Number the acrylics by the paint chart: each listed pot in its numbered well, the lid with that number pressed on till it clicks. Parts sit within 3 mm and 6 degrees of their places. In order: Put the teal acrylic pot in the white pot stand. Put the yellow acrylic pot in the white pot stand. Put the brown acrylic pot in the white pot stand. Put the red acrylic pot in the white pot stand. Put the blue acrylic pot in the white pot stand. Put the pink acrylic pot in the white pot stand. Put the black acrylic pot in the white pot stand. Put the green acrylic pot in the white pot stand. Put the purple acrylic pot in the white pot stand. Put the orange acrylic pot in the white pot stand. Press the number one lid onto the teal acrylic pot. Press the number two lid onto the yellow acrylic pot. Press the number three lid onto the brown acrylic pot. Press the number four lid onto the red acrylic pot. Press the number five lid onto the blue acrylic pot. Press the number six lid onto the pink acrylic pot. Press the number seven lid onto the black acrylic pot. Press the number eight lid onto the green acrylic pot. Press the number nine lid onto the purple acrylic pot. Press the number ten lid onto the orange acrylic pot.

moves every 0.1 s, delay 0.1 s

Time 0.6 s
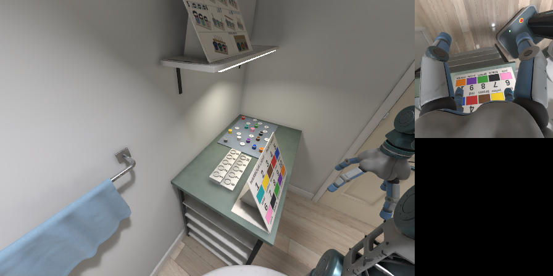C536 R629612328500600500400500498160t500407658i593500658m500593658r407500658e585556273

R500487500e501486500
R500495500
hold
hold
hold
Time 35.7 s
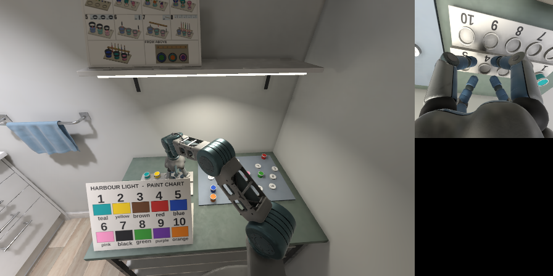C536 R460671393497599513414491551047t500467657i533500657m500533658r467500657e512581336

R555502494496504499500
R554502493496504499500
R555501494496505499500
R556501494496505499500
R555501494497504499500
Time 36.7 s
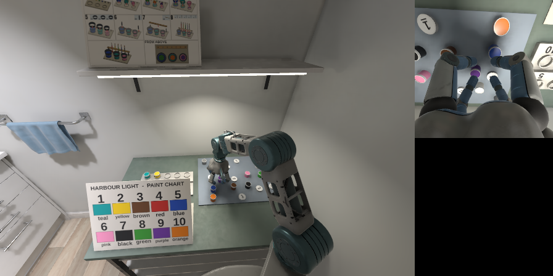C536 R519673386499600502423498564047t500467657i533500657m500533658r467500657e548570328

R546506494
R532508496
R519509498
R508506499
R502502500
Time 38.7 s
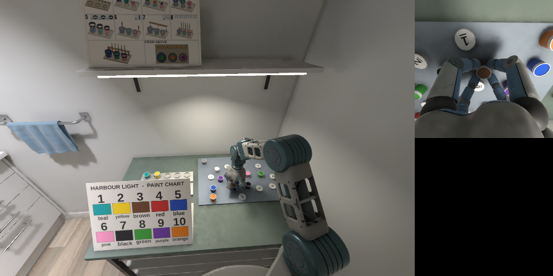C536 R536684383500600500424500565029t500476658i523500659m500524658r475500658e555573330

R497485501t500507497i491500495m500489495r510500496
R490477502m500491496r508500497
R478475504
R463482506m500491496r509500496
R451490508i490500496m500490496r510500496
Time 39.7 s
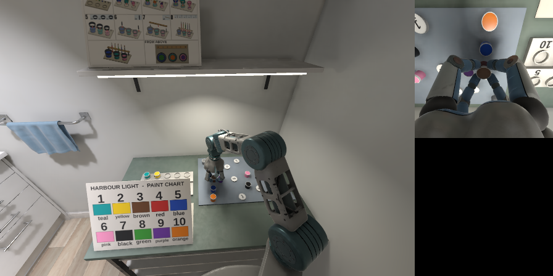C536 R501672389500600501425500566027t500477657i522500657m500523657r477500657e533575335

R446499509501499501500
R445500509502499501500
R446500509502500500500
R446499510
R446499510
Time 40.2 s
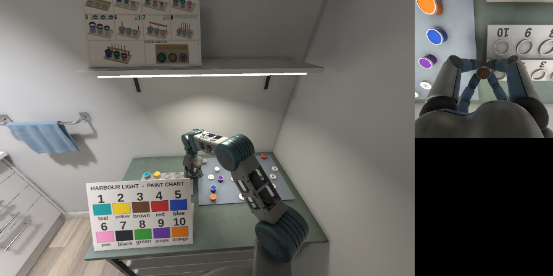C536 R472672394500600502425499566027t500477657i522500657m500523657r477500657e513584341

R446499509
R447499509502500501500
R449500509
R454501508
R466504506
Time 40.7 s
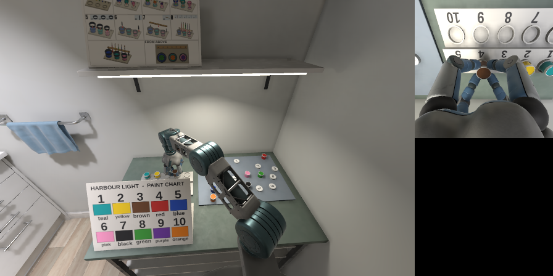C536 R445672399500600503425498566027t500477657i522500657m500523657r477500657e491596345

R478504504
R491502502
hold
hold
hold
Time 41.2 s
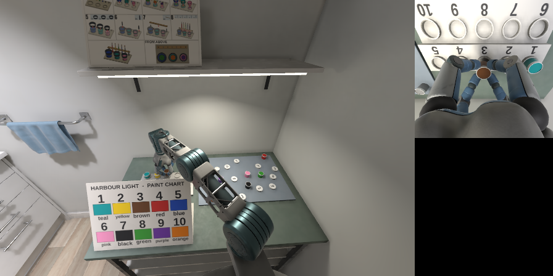C536 R436673400500600504425497566027t500477657i522500657m500523657r477500657e485601345

hold
R499505500
R498509500
R498512500e500509501
R499511500t500506497i491500496m499491496r509500496
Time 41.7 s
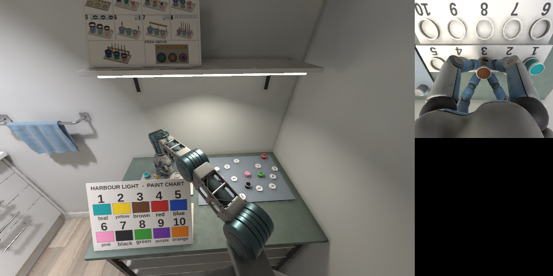C536 R436675400500600504425497566027t500477657i522500657m500523657r477500657e485603345

Rt500502499i497500499m500497499r503500499
Rt500499500i501500500m500501500r499500500
Rt500497500i503500500m500503500r497500500
Rt500495500i505500500m500505500r495500500
Rt500490500i511500500m500510500r490500500
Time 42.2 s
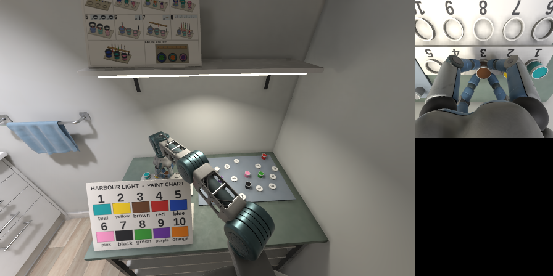C536 R436678400500600504425497566031t500475657i525500658m500525658r474500657e485604345

Rt500492500i509500500m500508500r493500500
Rt500495500i506500500m500505500
R501498500t500499500i501500500
R501491500
R504485500
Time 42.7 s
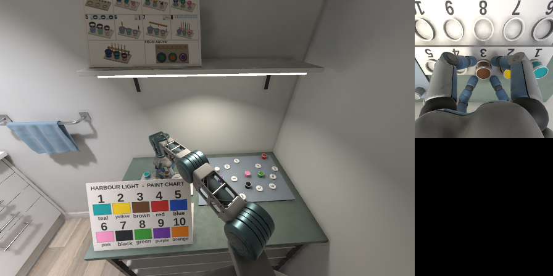C536 R436677400500600504425497566047t500467657i533500658m500533658r467500657e485603345

R516482504
R531484507
R546490512501502500500
R553497513502502500500
R556500514502502499500
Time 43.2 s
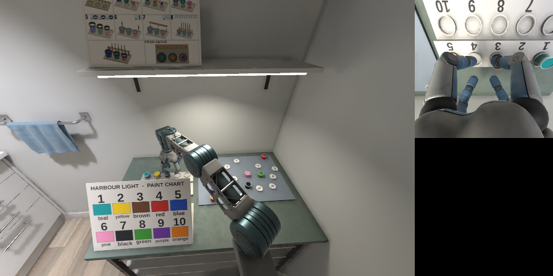C536 R451670404500600505426496567047t500467657i533500658m500533658r467500657e499593346

R556500514502503499500
R555501514502503500500e538490502
R556501514503503500500e538492501
R556501515503503500500
R555501514503503499500
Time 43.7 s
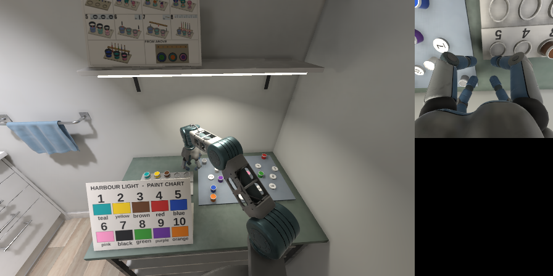C536 R480671412501599510429493570047t500467657i533500658m500533658r467500657e519586346

R555502514503504499500
R556501514503504500500
R557501514503504500500
R556501514503504499500
R555502514503503499500
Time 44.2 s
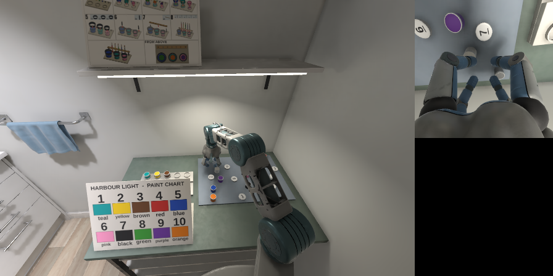C536 R510671420502599516434489574047t500467657i533500658m500533658r467500657e535583346

R555501515503503500500
R556501514503504500500
R555501514504504500500e530504501
R555502514504504499500e529507501
R556501514503503499500
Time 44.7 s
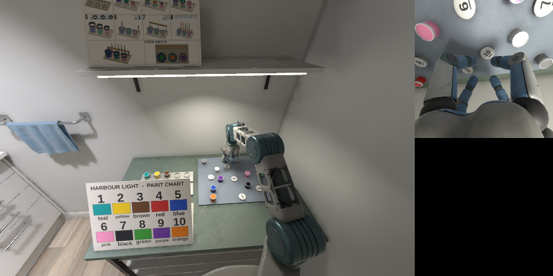C536 R540672428503598521439485578047t500467657i533500658m500533658r467500657e551584347

R556501515503503500500
R555501515503503500500
R556502514503503500500
R556501514503503499500
R556502514503503499500
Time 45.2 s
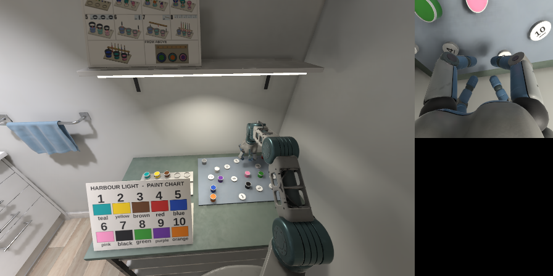C536 R570673436505596526443482580047t500467657i533500658m500533658r467500657e565589350

R554502514502502500500
R553503515502502500500
R548505514
R534509511
R521510508
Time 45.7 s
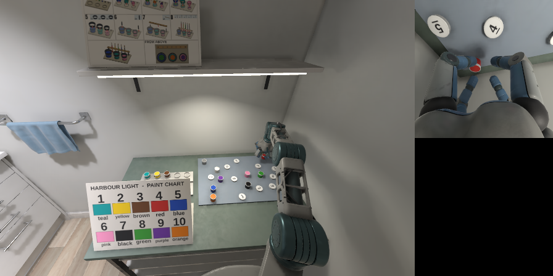C536 R597675443506596528446480581047t500467657i533500658m500533658r467500657e576603356

R509506505
hold
hold
R500501501
R499504502
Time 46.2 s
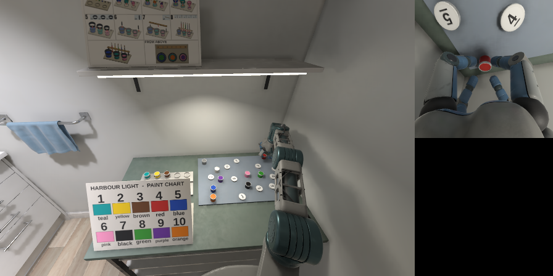C536 R601677445506596529445479581047t500467657i533500658m500533658r467500657e577607357

R497506503t500501500i498500500m500498500r501500500
R498507503i499500500m500499500
R500509503r501500500
R501511504t500503499i495500498m500495498r505500498
R501511505t500504500i495500500m500495500r504500500
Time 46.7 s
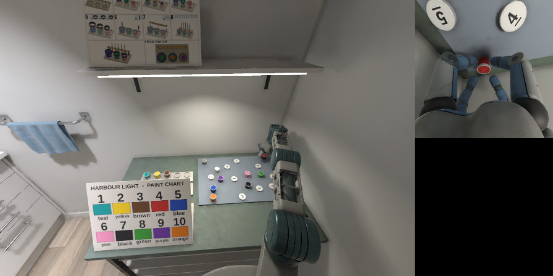C536 R600681446506596529446479581045t500468657i532500658m500532658r468500657e576612359

R500509503t500504500
R500505501t500504501i497500501m500497501r502500501
Rt500504500i496500500m500496500r503500500
Rt500505500i495500500m500495500r504500500
Rt500505500i495500500m500495500r504500500
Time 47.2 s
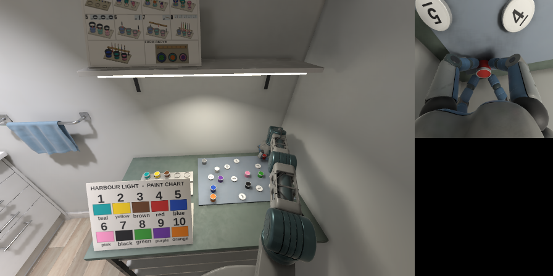C536 R600684447507596529446479581033t500474657i525500657m500526657r473500657e576615360

Rt500502500i495500500m500495500r504500500
R500499499i497500499m500497499r502500499
R500493498t500504497i493500496m500493496r506500497
R498486496t500508496i489500494m500488494r511500495
R489479491i487500494m500488494r511500495e501468490
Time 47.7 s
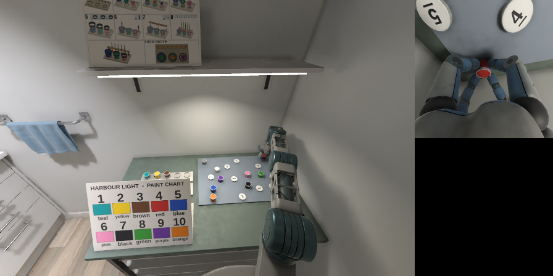C536 R600682447507596529446479581029t500476657i523500658m500523657r475500657e576611358

R478476487i488500495
R464480484500499500500
R452489483499498500500
R445496483499497500500
R446498483499497500500
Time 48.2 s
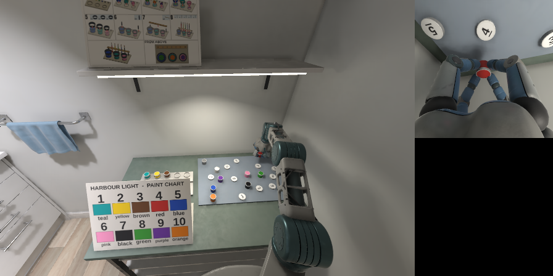C536 R583673439506595529444479580028t500476657i523500657m500523657r476500656e569591350

R446499484499497501500
R445499484499497501500e478488490
R445500484498496500500
R446499484499496500500
R445500485499496500500
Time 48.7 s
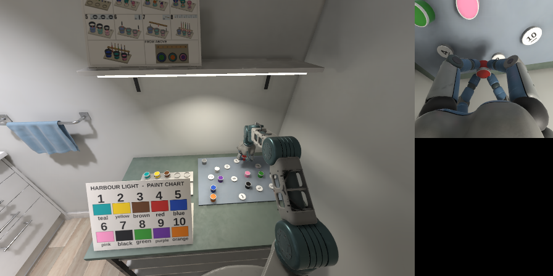C536 R554673431505596528439480577028t500476657i523500657m500523657r476500656e556583345

R444499484499496500500
R445499485499496500500
R445499485499495500500
R445499485499496500500
R445500484499496501500
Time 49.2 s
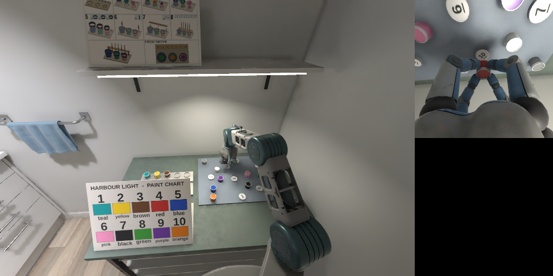C536 R524672422502596528433481572028t500476657i523500657m500523657r476500656e542580342

R445500484499496501500e475502495
R446499484499496500500
R446499484499496500500
R445500484499496500500
R445499485500496500500
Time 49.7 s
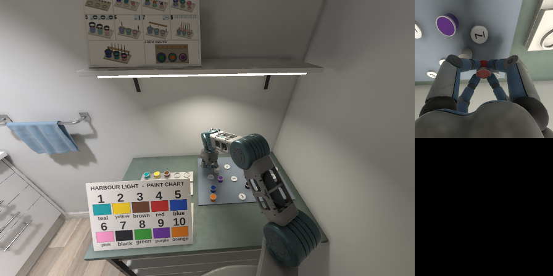C536 R495672414500597526429482568028t500476657i523500657m500523657r476500656e527581340

R445499485500497500500
R445499484500497500500
R446499484500497500500
R448500485e467511496
R451501487e469514496
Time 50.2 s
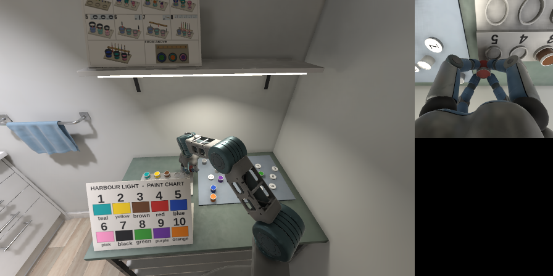C536 R466672405499597526425482564028t500476657i523500657m500523657r476500656e509584337

R462503490e473511498
R475504493
R488502497
hold
hold
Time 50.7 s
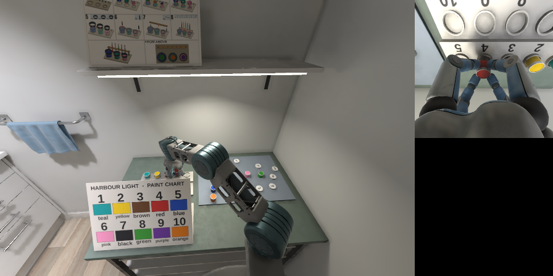C536 R451673401499597526425482564028t500476657i523500657m500523657r476500656e500587337

hold
R500500500
R500501500
R500505500i488499494r510499496
R499509500
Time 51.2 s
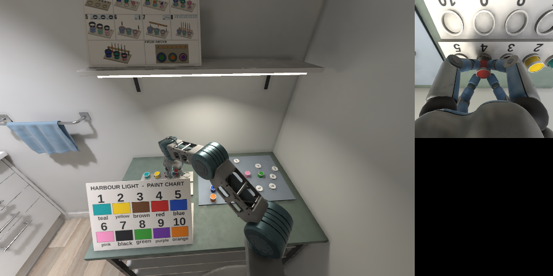C536 R451674401499597526425482563028t500476657i523500657m500523657r476500656e500588337

R499512500
R499511500t500506498i491499496m500492497r507499497
Rt500502499i497500499m500497499r502500499
Rt500499500i502500500m500502500r499500500
Rt500497500i504500500m500504500r497500500
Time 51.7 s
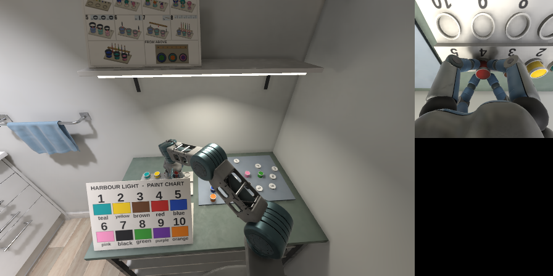C536 R451678401499597526425482563029t500475657i523500657m500522657r475500656e499589337

Rt500495500i505500500m500506500r495500500
Rt500492500i510500500m500509501r492500501
Rr494500501
Rt500496501i505500501
R501498499t500499500i502500500
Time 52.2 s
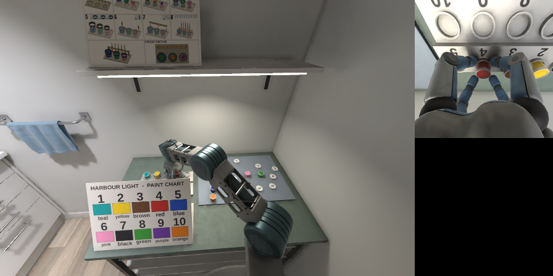C536 R451678401499597526425482563046t500466657i533500657m500531657r468500657e499590337

R501491498
R505485495t500501500m500501500
R517484489499500500500
R531486485497500500500
R544492483495500500500
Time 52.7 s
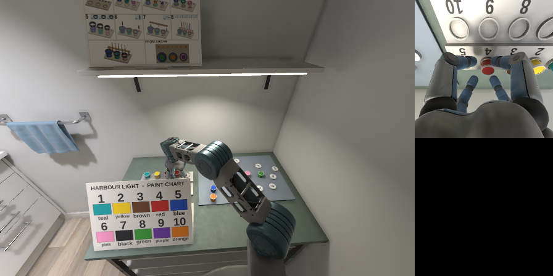C536 R458672397498597525425483564047t500467658i533500657m500533657r468500657e507583334

R551498482492500499500
R554501482490500499500
R555502482490500499500e540490496
R555503482490500499500
R555503482490500500500
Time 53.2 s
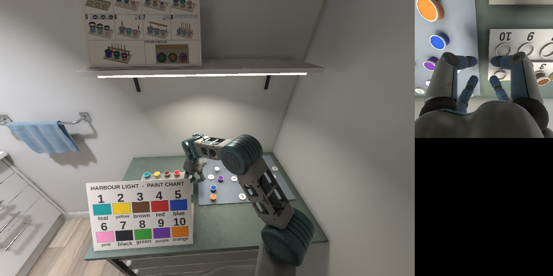C536 R486672387500599510425493566047t500467658i533500657m500533657r468500657e527575331

R552505482490499500500
R546507484492500499500
R534510489
R520511493
hold
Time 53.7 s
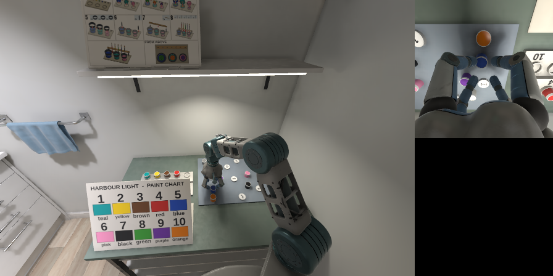C536 R506676380500600500425500566047t500467658i533500657m500533657r468500657e539572329

R502502499
hold
hold
R500503499
R499507497t500501500
R499509497t500504499i496500499m500495499r505500499
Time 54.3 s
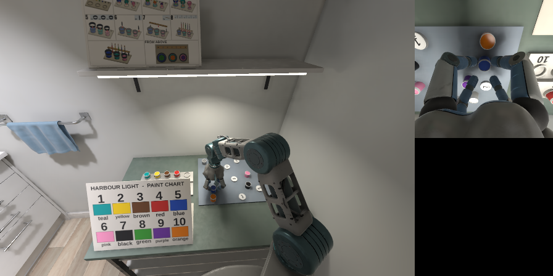C536 R507678379501600500425500566047t500467658i533500657m500533657r468500657e539573329

R500509499t500502500i497500500m500498500r502500500
R500511500t500503499i496500499m500495499r504500499
R500512500t500504500i497500500m500496500r503500500
R500509500t500505500i497500500r504500500
R500504500i497500501m500496501r503500501
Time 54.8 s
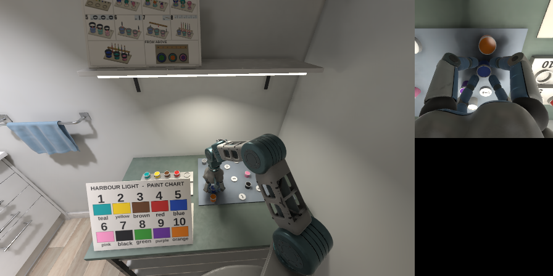C536 R507683379501600500425501566037t500472657i529500657m500528657r472500657e538575331

Rt500504501i497500501m500496501r503500501
Rt500505500i497500500m500496500r504500500
Rt500505500i496500500m500495500r505500500
Rt500501500i495500500m500499500r505500500
R500499500r500500499
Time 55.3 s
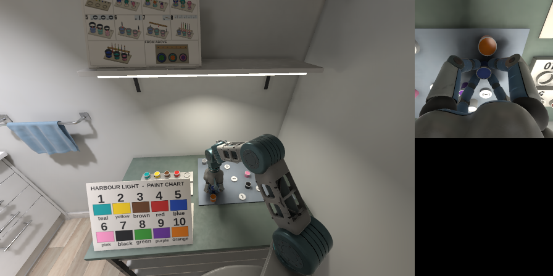C536 R507684379501600500425500566029t500477658i524500657m500525658r476500658e538575331

R500495500t500500499i499500500m500499499r500500499
R500488501t500506498i497500498m500493497r506500497
R496480503t500509497i492500496m500488495r512500496
R489476506t500508497
R476479514
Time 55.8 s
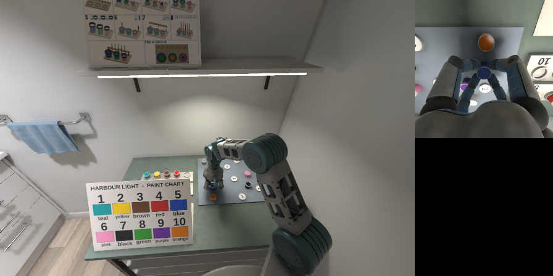C536 R504676380500600500425500566027t500478658i523500657m500524658r477500658e538572330

R465486520t500507497i492500497
R459494524i493500497
R457497525
R457498525i492500497e468523520
R457499525i493500497
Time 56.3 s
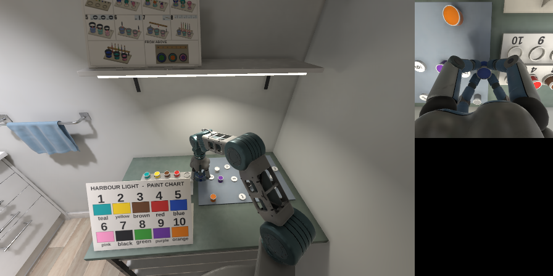C536 R484672392501600499425501566027t500478658i523500657m500524658r477500658e523580339

R460500524i492500496m500488495r511500495
R463501522501499501500t500508497i490500496m500487495r512500495
R472503516t500509496i489500495m500486494r514500494
R482503511
R492502505t500508496i491500496m500488495r512500495
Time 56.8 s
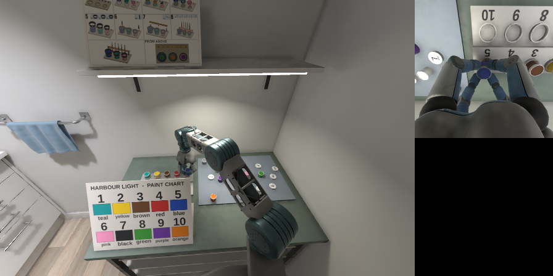C536 R467673402500600499424501565026t500478658i523500657m500523658r477500658e509590347

Rt500507497i493500497m500490496r509500496
hold
R500500500
Rr510500496
R500504500
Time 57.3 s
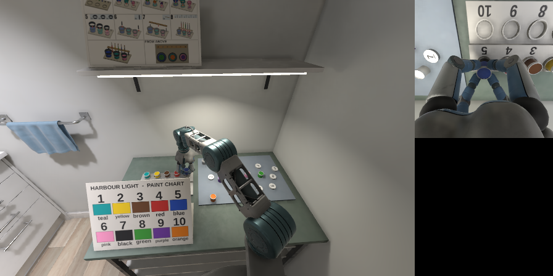C536 R466673403500600500424500565027t500478658i523500657m500524658r477500658e509590347

R500509499
R500512499
R500511499t500505498i495500498m500492497r507500497
Rt500502499i498500499m500497499r503500499
Rt500499500i501500500m500501500r499500500
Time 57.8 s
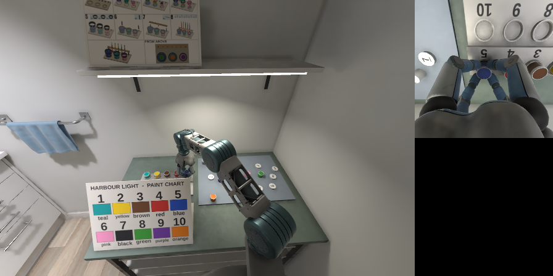C536 R466677402500600500424500565027t500478658i523500657m500524658r477500658e508592347

Rt500497500i503500500m500503500r497500500
R500500500t500495500i505500500m500505500r495500500
Rt500489499i511500500m500510499r490500499
Rt500491500i508500501m500507500r492500500
Rt500495500r495500500
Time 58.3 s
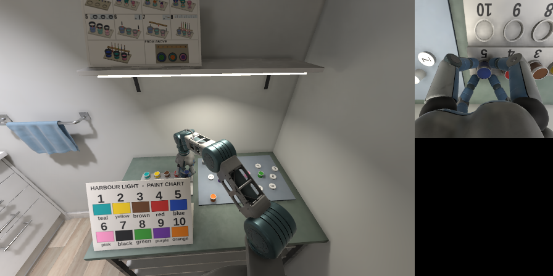C536 R466677402500600500424500565045t500468657i532500657m500532658r468500657e508592347

Ri501500500m500501500
R500497500
R500490500
R506484501
R519482504
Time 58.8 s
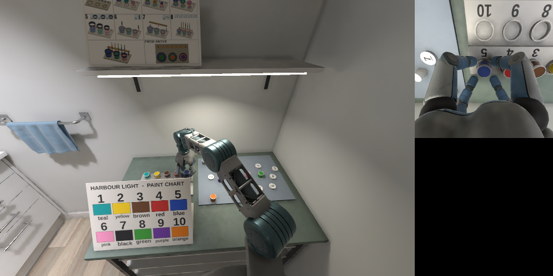C536 R467674402500600500424500565047t500467658i533500657m500533658r467500658e509590347

R535485506
R548491508
R554497509
R556500509e537496500
R557501508e536496500
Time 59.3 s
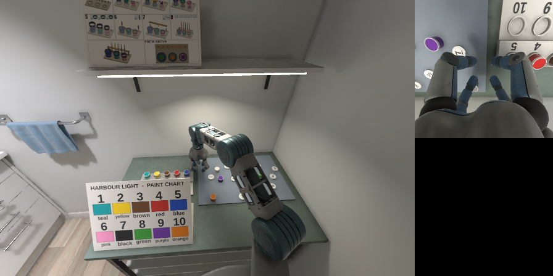C536 R491670407500600500424500565047t500467658i533500657m500533658r467500658e526585346

R558501507
R557501505
R556502503
R557502501
R557502499
